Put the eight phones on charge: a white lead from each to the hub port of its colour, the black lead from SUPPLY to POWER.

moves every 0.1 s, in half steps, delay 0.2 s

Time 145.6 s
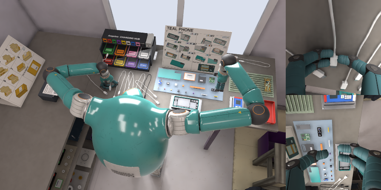C562 R586794410500600500480500402018t500482629i512517630m488517631e602731337 L412842442501600497600500502009t500515628i512492629m488487630e347759415

hold
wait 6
L500500500
L500492500
L498480499
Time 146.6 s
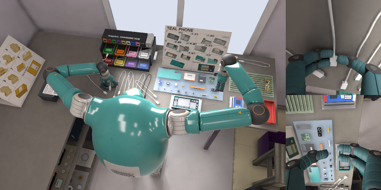C562 R586793410500600500480500402018t500482629i512517630m488517631e602731337 L412842442501600497600499502007t500514628i512492629m488487629e347759415

L500474500
L500478500
L500488500
L500496500
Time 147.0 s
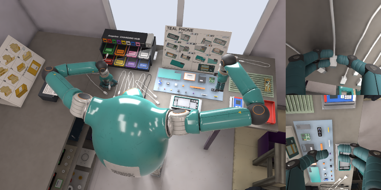C562 R586793410500600500480500402018t500482629i512517630m488517631e602731337 L412838442501600497600499502007t500514628i512492629m488487629e347757415

hold
hold
L500482504500488500500
L501460510499472502500
L502444520499454502500
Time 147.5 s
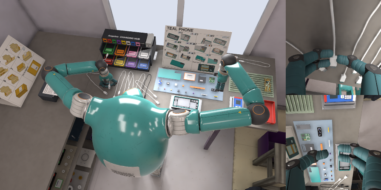C562 R586793410500600500480500402018t500482629i512517630m488517631e602731337 L412837442501600496600499502007t500514628i512492629m488487629e346756415

L503438530499438502500e502468508
L500438539499428502500
L499446544498424503500
L500452547498422503500
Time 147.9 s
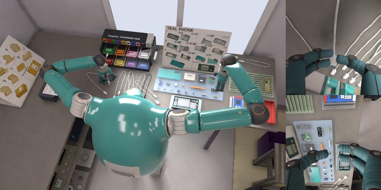C562 R586794410500600500480500402018t500482629i512517630m488517631e602731337 L412826446501600496594500535007t500513628i512492630m488487629e346751416

L500458547499424502500t500489495i500510495m500511495
L498462546499422502500
L499464544499422502500
L499464544499424502500i500512493m500512493
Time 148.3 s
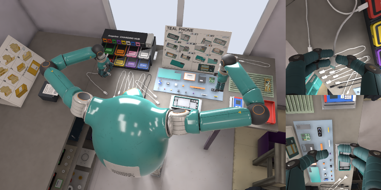C562 R586793410500600500480500402018t500482629i512517630m488517631e602731337 L412815456502600496559502580006t500513628i512492630m488487631e348747418

L499466544497422501500
L502468548500422500500
L502474550500424500500t500488493e520488517
L503480553500424500500
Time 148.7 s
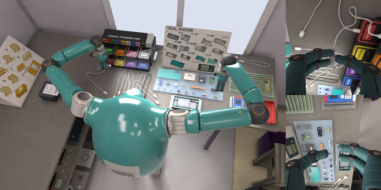C562 R586793410500600500480500402018t500482629i512517630m488517631e602731337 L412806466504600496504503600006t500512628i512492631m488487632e351746421

L506486557500422500500
L509498559498422499500
L510504564500422500500
L512510570500424500500
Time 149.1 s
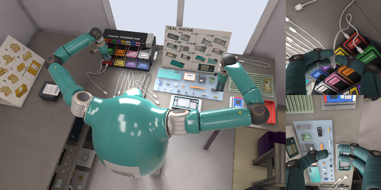C562 R586794410500600500480500402018t500482629i512517630m488517631e602731337 L413802477506600499448504585006t500512628i512492631m488487632e357744425

L516514575501426498500
L516518575501440498500
L515518572502456501500
L512514558502476501500
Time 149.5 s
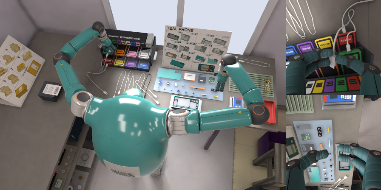C562 R586793410500600500480500402018t500482629i512517630m488517631e602731337 L416803493508600502410506542006t500512628i512492631m488487632e367747432

L509510540
L505506519
L501502505
hold
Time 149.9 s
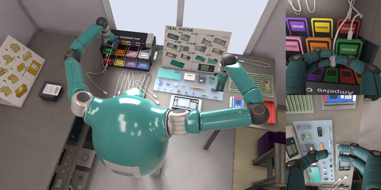C562 R586794410500600500480500402018t500482629i512517630m488517631e602731337 L418807505507600503403506523006t500512628i512492631m488487632e379749438

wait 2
L503500499 B500501500
L508500498 B500503500
L513500498 B500506500
L515500498 B500508500
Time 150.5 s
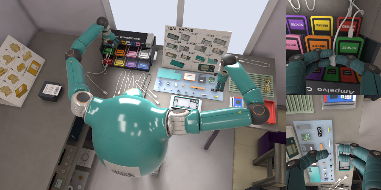C562 R586794410500600500480500402018t500482629i512517630m488517631e602731337 L419807506507600504403506523006t500512628i512492631m488487632e380749438

L518500497 B500510500
L522500494 B500512500
L525500494 B500514500
L526500495 B500515500
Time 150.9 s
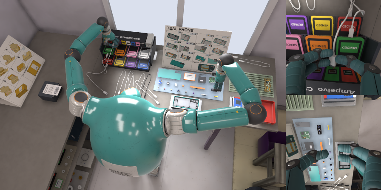C562 R583794411500600500480500402018t500482629i512517630m488517631e599731338 L419807506507600504403506523006t500512628i512492631m488487632e378749439

L529500494 B500515500
L529500494 B500515500
L529500494 B500515500
L527500493 B500514500
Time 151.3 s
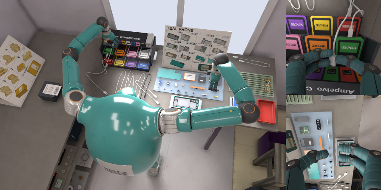C562 R576793412500600500480500402018t500482629i512517630m488517631e593731339 L419807506507600504403506523006t500512628i512492631m488487632e375749441

L525500494 B500513500
L524500496 B500512500
L521500496 B500510500
L515500498 B500508500
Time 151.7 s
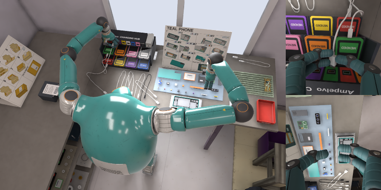C562 R570793413500600500480500402018t500482629i512517630m488517631e587731340 L418807506507600504403506523006t500512628i512492631m488487632e371750443

L513500498 B500506500
L508500498 B500504500
hold
hold
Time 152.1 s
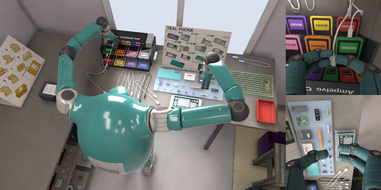C562 R567793414500600500480500402018t500482629i512517630m488517631e583731341 L418807506507600504403506523006t500512628i512492631m488487632e370750444

hold
hold
hold
L500500500497500493500
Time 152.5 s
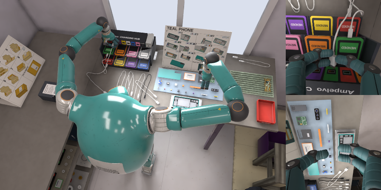C562 R566794414500600500480500402018t500482629i512517630m488517631e583731341 L419807506507600504403506523006t500512628i512492631m488487632e369750444

L500498500496500484500
L499498502495500474500
L499498502493502465500
L499500502489502461500
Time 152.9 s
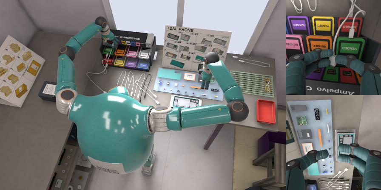C562 R566794414500600500480500402018t500482629i512517630m488517631e583731341 L419807506513599502403512523006t500512628i512492631m488487632e368750444

L499500502490500459500
L500500500491500464500
L500498500492500470500
L502498501494502478500
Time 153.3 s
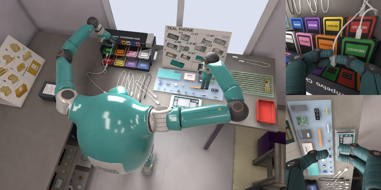C562 R566794414500600500480500402018t500482629i512517630m488517631e582731341 L419806506540591495411540522006t500512628i512492631m488487632e363755442

L500500500498502485500
L500500500498500492500
hold
hold
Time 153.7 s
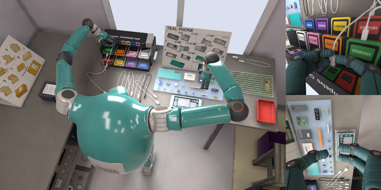C562 R566794414500600500480500402018t500482629i512517630m488517631e582731341 L420806506556583491420556521006t500512628i512492631m488487632e362759441

hold
L501500503497502501500
L501498505493506503500
L502498508492506502500
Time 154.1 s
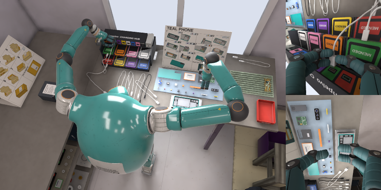C562 R566793414500600500480500402018t500482629i512517630m488517631e582731341 L419806506557582490421557520006t500512628i512492631m488487632e362759441

L502500508493504500500
L500500507
L502498508499502502500
L503500511
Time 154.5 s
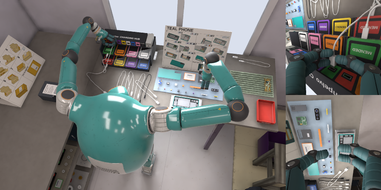C562 R566794414500600500480500402018t500482629i512517630m488517631e583731341 L420806508556581484421558520006t500512628i512492631m488487632e371757444

L503500514
L504500516
L504500516502498501500
L506500513
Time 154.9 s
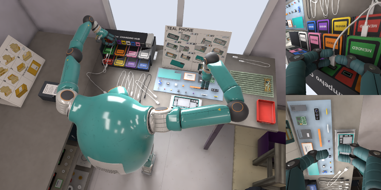C562 R566793414500600500480500402018t500482629i512517630m488517631e582731341 L420805509555582482421558521006t500512628i512492632m488486632e379755445

Le522492502
hold
hold
hold
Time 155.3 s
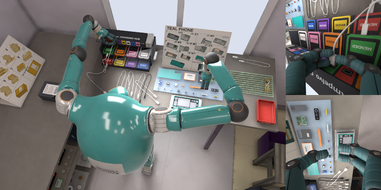C562 R566793413500600500480500402018t500482629i512517630m488517631e582731341 L420805510555582483421558521006t500512629i512492632m488486632e385752446

hold
L506500510
Le495500501
Le504496500
L506500510e522492502
Le522492499
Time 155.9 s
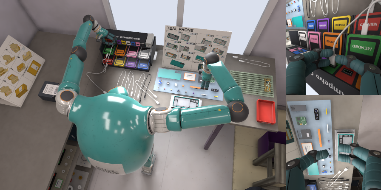C562 R566793413500600500480500402018t500482629i512517630m488517631e582731341 L420805510555582483421557521006t500512629i512492632m488487632e385752446

hold
hold
hold
L502502504t500489493i500511493m500512493e450512498
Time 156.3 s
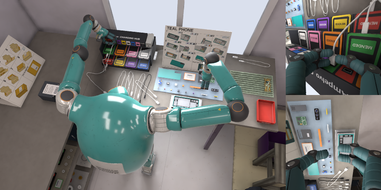C562 R566793414500600500480500402018t500482629i512517630m488517631e583731341 L420805510555582483421557521006t500512629i512492632m488487632e389751446

L501500491t500496497i500503496m500505496e400524492
L499500483t500504500i500493498m500498498e414520488
L499500483t500507501i500490499m500495499e457510490
L494492487t500508502i500489500m500495499e472502493
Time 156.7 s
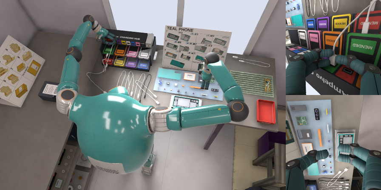C562 R566794414499600500480500402018t500482629i512517630m488517631e583731341 L420805510555582484421557521007t500513629i512491631m488487631e378754446

L484478488t500505501i500493501e467494492
L478470475500502500500i500498500m500498500
L480472448502508501500
L484476425502518504500
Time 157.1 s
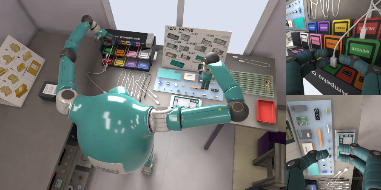C562 R567793414499600500480500402018t500482629i512517630m488517631e582731341 L418802507555582484420557521021t500520630i512481630m488482630e369754444

L491478410504534509500t500499500
L495484404506550513500
L494496408508556514500
L492506416509558512500
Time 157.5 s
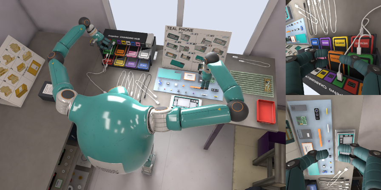C562 R566793414500600500480500402018t500482629i512517630m488517631e582731341 L414797489546586477423551538021t500520629i512482630m488481630e352753438

L490518427510558511500
L492526432513558510500
L490532436514558508500
L489534440515558506500
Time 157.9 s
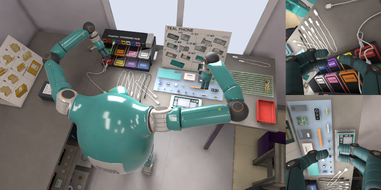C562 R566794414500600500480500402018t500482629i512517630m488517631e583731341 L412800471525592469443540572020t500519629i512482630m488481630e347751436

L488536442516558505500
L487536443517556503500
L488538442518556501500
L488538439517556499500
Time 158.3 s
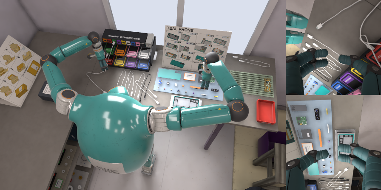C562 R566794414499600500480500402018t500482629i512517630m488517631e582731341 L409807458508596474478527594020t500519629i512482630m488481630e343752433

L486540438515556498500
L485542435516556496500
L485546431516556493500e466524468
L484548432514552492500
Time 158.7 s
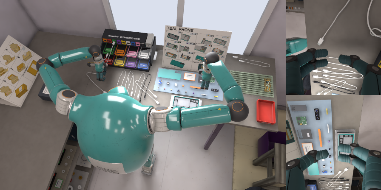C562 R566794414499600500480500402018t500482629i512517630m488517631e582731341 L406816445499599486520514597020t500519629i512482630m488481630e337754429

L487550441511544493500
L489550456509534493500
L494544475503524495500
L497532489502514497500
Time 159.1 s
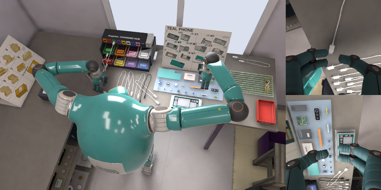C562 R566793414500600500480500402018t500482629i512517630m488517631e582731341 L403827432501600496554503584020t500519629i512482630m488481630e330759422

L499516497
hold
hold
L499518509500502500500m500501500
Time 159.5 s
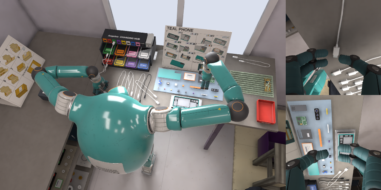C562 R566793414500600500480500402018t500482629i512517630m488517631e582731341 L402833430503600498562500579020t500519629i512482630m488481630e328762419

L500536516500506500500
L500542512500508500500
L501536505500506500500
L501522503
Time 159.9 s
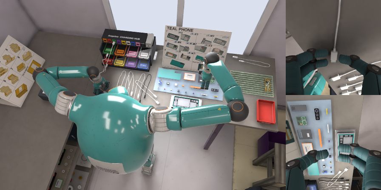C562 R566794414500600500480500402018t500482629i512517630m488517631e582731341 L402838432503600498564500577020t500519629i512482630m488482630e329764419

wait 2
Li500500501
Lt500496501i500504501m500504501
L500502500t500496500
Lt500496500i500505500m500505500
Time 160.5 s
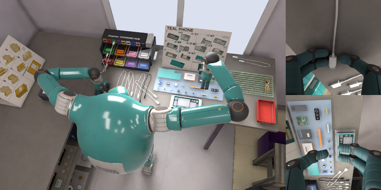C562 R566794414500600500480500402018t500482629i512517630m488517631e582731341 L402842432503600498565500576020t500519629i512482630m488482630e329767419

L499504497t500496500i500505500m500505500
Lt500502500i500505500m500500499
Li500504501
Li500504501m500499500
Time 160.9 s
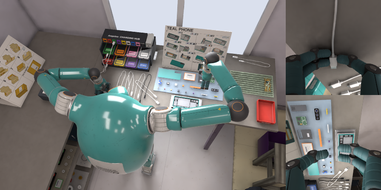C562 R566794414500600500480500402018t500482629i512517630m488517631e582731341 L402842432503600498565500576011t500515629i512488630m488486631e329767419

Li500504501
Li500504501
Li500504501
L501500503t500496499i500501499m500502499
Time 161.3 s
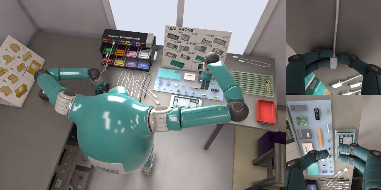C562 R566794414500600500480500402018t500482629i512517630m488517631e582731341 L402842432502600498565500576011t500517629i512492630m488485631e329767419

L501492503t500491496i500504497m500507497
L502482501t500486493i500508495m500510495
L500474500t500487493i500509494m500511494
L500476500
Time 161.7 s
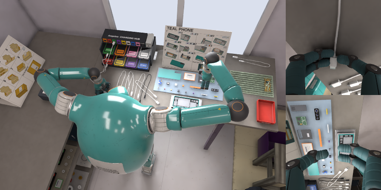C562 R566794414500600500480500402018t500482629i512517630m488517631e583731341 L402841432502600498565500576008t500515629i512493630m488486630e329767419

L500488500t500488493i500510495m500511495
L500496500
hold
hold
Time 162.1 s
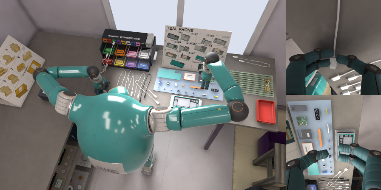C562 R566793414500600500480500402018t500482629i512517630m488517631e582731341 L402837432503600498565500576007t500514629i512493630m488487630e329764419

L485492510
L468482525
L449472542
L431462552
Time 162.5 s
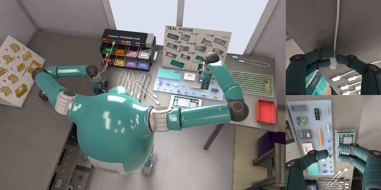C562 R566794414499600500480500402018t500482629i512517630m488517631e582731341 L400836434502600498565500576007t500514629i512493630m488487630e328763419

L422456561500494500500
L417454565500484500500
L415452568499464502500
L422450568496444502500
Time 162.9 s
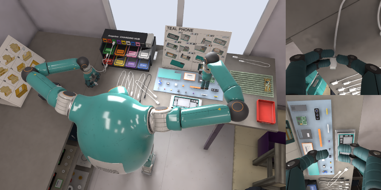C562 R566793414500600500480500402018t500482629i512517630m488517631e582731341 L385827446503600498563500578007t500514629i512493630m488487630e321752413

L453446567495432504500
L491446567495428504500e520490528
L533452554495428504500
L564460541496426502500
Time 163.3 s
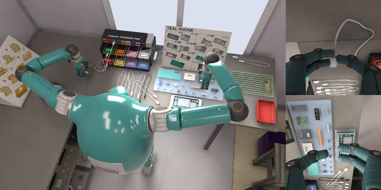C562 R566793414500600500480500402018t500482629i512517630m488517631e582731341 L372815460503600496524503597007t500514629i512493630m488487630e318744409

L578470530496426502500
L579468528496428502500
L578470533496426500500
L577474539497426498500
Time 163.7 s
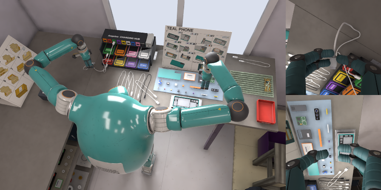C562 R566794414500600500480500402018t500482629i512517630m488517631e583731341 L385807469504600494469507595007t500514629i512493630m488487630e327746420

L570484554497426498500
L560492571497426498500
L544506589497430498500
L530518602498436499500
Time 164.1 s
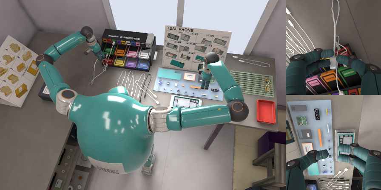C562 R566793414500600500480500402018t500482629i512517630m488517631e583731341 L402802479509599495423510564007t500514629i512493630m488487630e339748431

L521522594501452498500
L517518580503470499500
L512512558503484499500
L507510539
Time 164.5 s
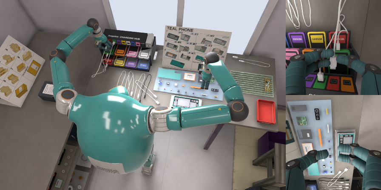C562 R566794414500600500480500402018t500482629i512517630m488517631e583731341 L408805500512599497404513526007t500514629i512493630m488487630e356751440

L501506522
L500502507
hold
hold
